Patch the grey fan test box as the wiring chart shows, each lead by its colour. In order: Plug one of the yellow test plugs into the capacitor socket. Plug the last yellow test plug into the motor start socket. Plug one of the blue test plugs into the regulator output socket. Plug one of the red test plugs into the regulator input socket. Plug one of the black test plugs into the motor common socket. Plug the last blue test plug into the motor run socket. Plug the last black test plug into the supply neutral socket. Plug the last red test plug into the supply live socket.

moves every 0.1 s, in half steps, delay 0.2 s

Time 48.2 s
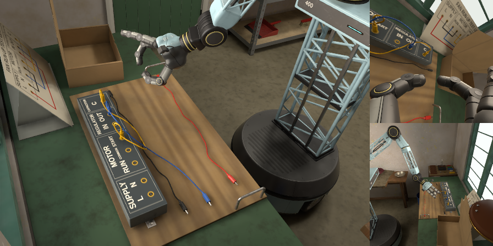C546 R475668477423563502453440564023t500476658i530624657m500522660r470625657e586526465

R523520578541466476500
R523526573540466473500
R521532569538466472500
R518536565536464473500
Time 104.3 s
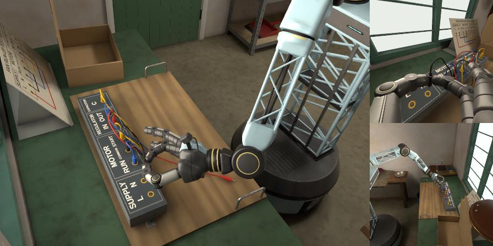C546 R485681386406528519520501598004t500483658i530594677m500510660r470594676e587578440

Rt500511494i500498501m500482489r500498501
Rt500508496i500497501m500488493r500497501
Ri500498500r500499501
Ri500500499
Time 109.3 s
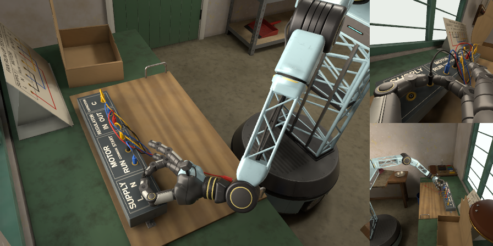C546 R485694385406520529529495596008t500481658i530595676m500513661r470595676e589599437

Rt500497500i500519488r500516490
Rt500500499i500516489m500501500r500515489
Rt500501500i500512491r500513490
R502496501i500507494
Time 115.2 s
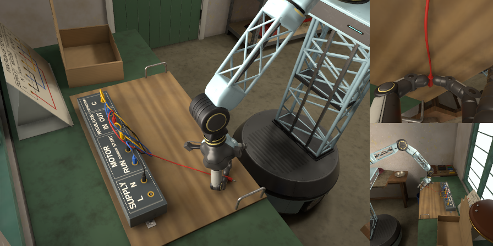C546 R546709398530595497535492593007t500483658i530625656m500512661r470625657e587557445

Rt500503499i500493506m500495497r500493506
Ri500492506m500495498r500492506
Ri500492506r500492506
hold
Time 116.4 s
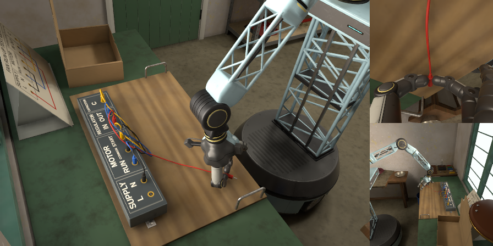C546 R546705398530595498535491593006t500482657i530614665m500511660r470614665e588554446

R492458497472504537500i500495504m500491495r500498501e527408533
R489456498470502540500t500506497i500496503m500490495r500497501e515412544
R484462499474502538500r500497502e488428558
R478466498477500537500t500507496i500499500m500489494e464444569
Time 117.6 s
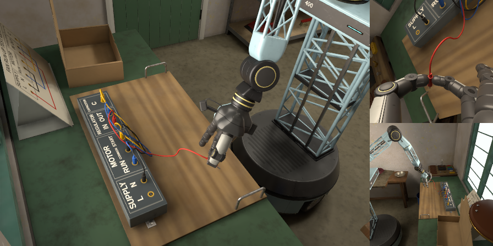C546 R529681392460582460510548587005t500483658i530608669m500511660r470608670e581524471

R423478461529508548500e539552425
R426490464531516545500t500512493i500498501m500481488r500498501e536574419
R431500464533520546500i500498501m500480487r500498501e538594413
R443510467530522542500t500513492i500498502r500497501e537608414
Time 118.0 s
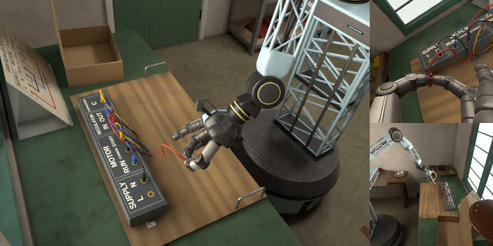C546 R511674384432568472494534594005t500483658i530605671m500511661r470606671e588531459

R454516472525524539500i500497502m500479486r500497501
R461520476523524535500
R469528478520522532500t500514491i500497501m500478485r500498501
R474532481517520529500
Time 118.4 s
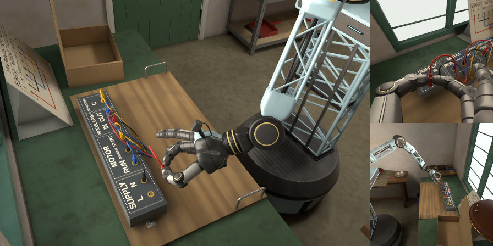C546 R497675378413548496502512599005t500483658i530603672m500511661r470602672e595551443

R482530484510514525500t500515491i500497501m500477484r500498502
R487526487507510519500t500516490i500498501m500476483r500497502
R491516495t500515490i500497502r500497502
R497508498501502506500t500515491i500497502m500477484r500496502
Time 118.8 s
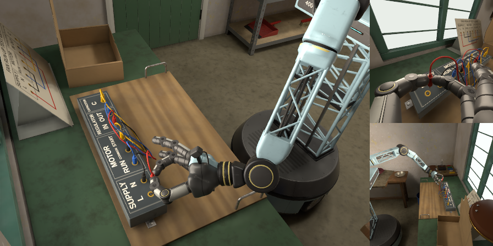C546 R491680375406530515516501599005t500483658i530600674m500511661r470600673e597576434

Rt500511493i500494503m500482488r500494503
Rt500509495i500494502m500486492r500494502
Ri500497501r500497501
hold
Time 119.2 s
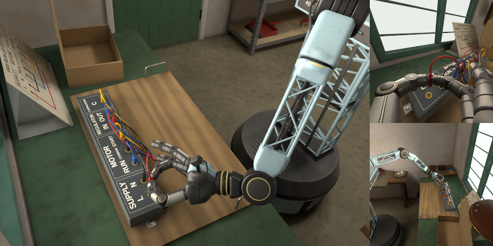C546 R490682374405525518519500598005t500483658i530596676m500511661r470596676e598584433

hold
R503506499
R503512499i500502499r500502499
R503518499
R503522499499500502500
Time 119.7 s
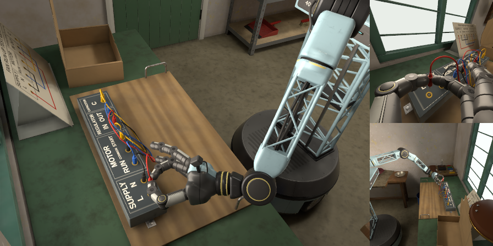C546 R490683374405525518518500598005t500483658i530593677m500511661r470593677e598585432

R503524499
R503520499
R501512498
R500506500
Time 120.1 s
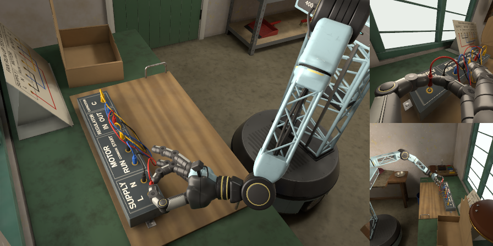C546 R491688374405524518519500598005t500483658i530594676m500511661r470594676e598590432

R497506501
R494508501
R496508502
R502508501
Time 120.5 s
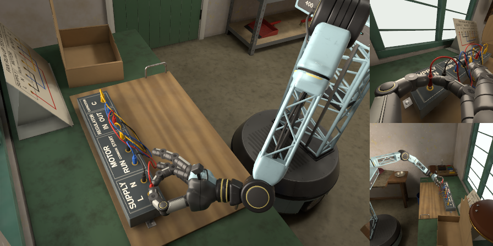C546 R490690374405524518518500598005t500483658i530594676m500511661r470594676e598591432

R503506499
Rt500510495m500485491
Rt500511494m500482489
Rt500513492m500480487
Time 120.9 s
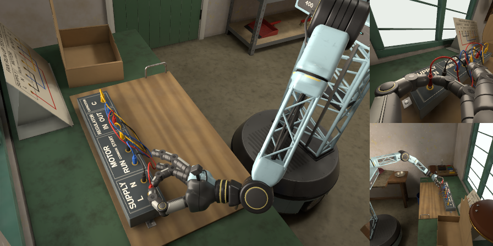C546 R490690374405524518518501598005t500483658i530594676m500511661r470594676e598592432

Rt500515491m500476484
R502506501t500517490m500474482
R502510501t500518489m500473481
R500514500
R500514500m500472480
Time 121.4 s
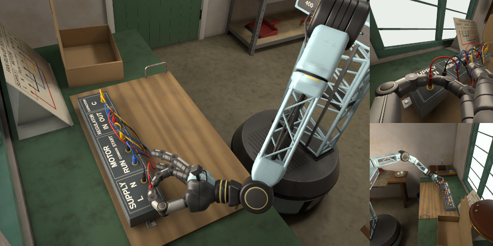C546 R490691374405524518518501598005t500483659i530594676m500511661r470594676e598592432

R502512501
R502516501
R502518501
R502520501
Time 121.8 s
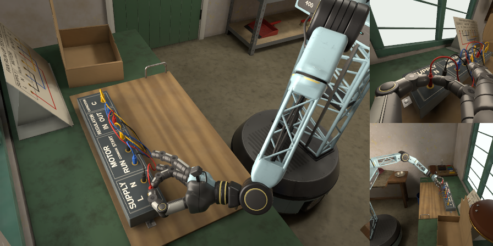C546 R490692374404524518518501598004t500484659i530594676m500511661r470594676e597594432

hold
hold
R502504501
R502500501
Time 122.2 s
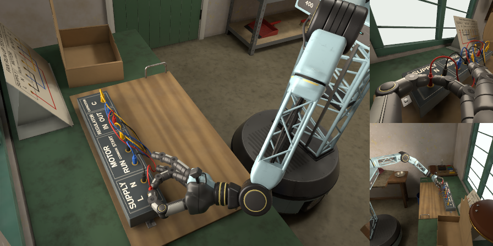C546 R490693374404524518519501598004t500484659i530594676m500511661r470594676e597595432

R502498501
hold
hold
Rt500516489i500503499m500475482r500503499
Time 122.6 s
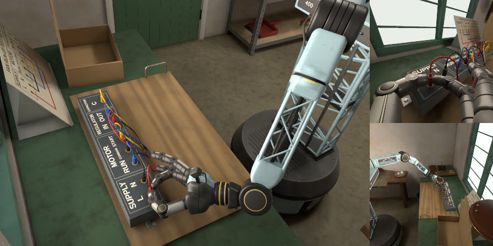C546 R490693374405524518518501598004t500484659i530594676m500511662r470594676e597594432

Rt500507494i500513493m500488490r500513493
Rt500496498i500524485m500504497r500524485
Rt500492500m500511499
Rt500492500i500514490m500512500r500514490
Ri500507495m500509501r500507495
Rt500498500i500505497m500503500r500505497
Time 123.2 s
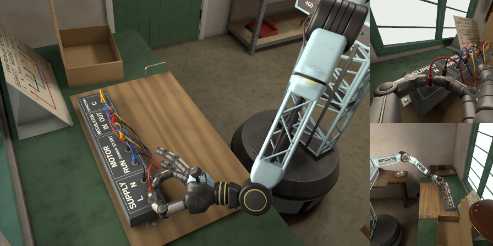C546 R490693374405524518518501598010t500481658i530614664m500514659r470614664e597594432

Ri500504497r500504497
R502496501i500503498m500499500r500503498
R506490499
R513476498r500504496
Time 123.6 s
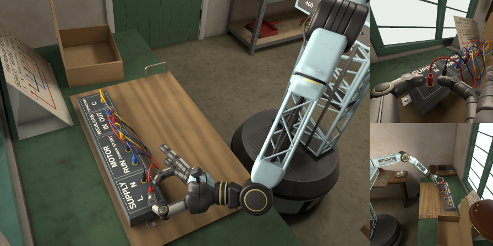C546 R490693374405524518518501598023t500476658i530623658m500522660r470624658e597594432

R522462499500498500500r500503497
R530452512499494502500
R539446531501492503500r500503497e533404497
R544446551501488503500
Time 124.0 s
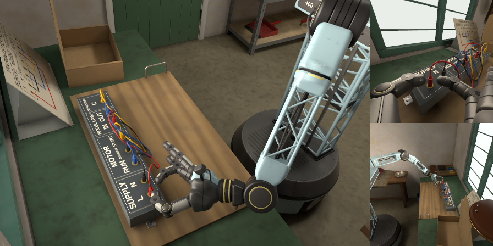C546 R493688374404524517517501598023t500476658i530625657m500522660r470623659e599588432

R548452567501488503500
R548462579501488503500
R548468589501488503500
R554470599501488503500
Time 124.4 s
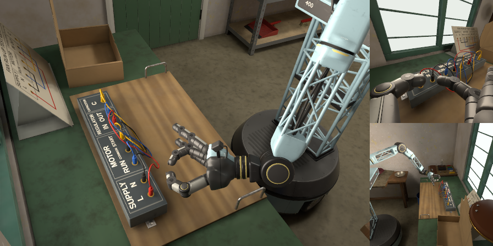C546 R503678383403522508508501600023t500476658i530625657m500522660r470622659e606567432

R556470607501488503500
R558474607501488503500
R557478601502488504500
R555480593501488506500
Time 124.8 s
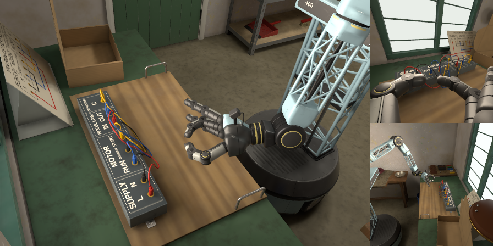C546 R516670406402520496496501600023t500476658i530625657m500522660r470622659e613546436

R549482577500488504500
R543484560501490503500e518482502
R532488539501494503500e518490497
R523492524501496503500
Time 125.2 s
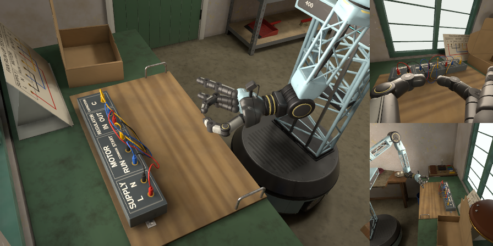C546 R526667423403518487487501599023t500476658i530625657m500522660r470622659e615540438

R511498512
hold
hold
hold
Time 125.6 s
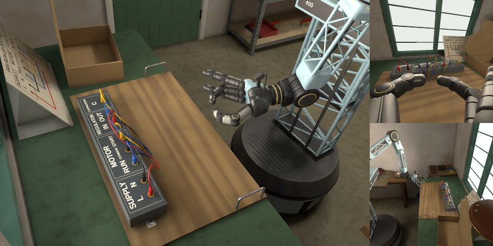C546 R532665428403517483483500599023t500476658i530625657m500522660r470622659e618539437

hold
hold
hold
hold
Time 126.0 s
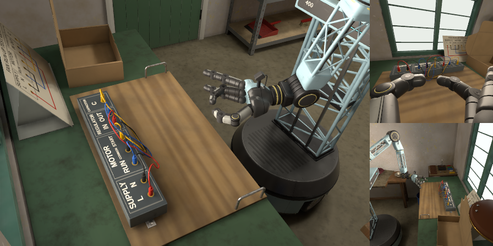C546 R532665428403517483483500599023t500476658i530625657m500522660r470622659e618539437

hold
hold
hold
hold
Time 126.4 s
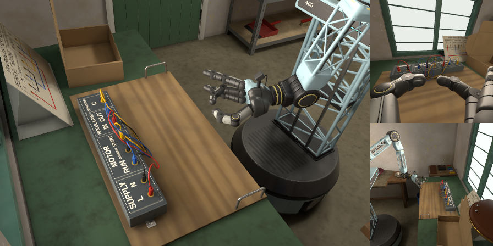C546 R532665428403517484483500599023t500476658i530625657m500522660r470622659e618539437

hold
hold
hold
hold
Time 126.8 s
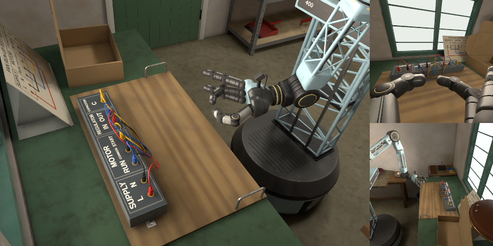C546 R532665428403517484483500599023t500476658i530625657m500522660r470622659e618539437

done
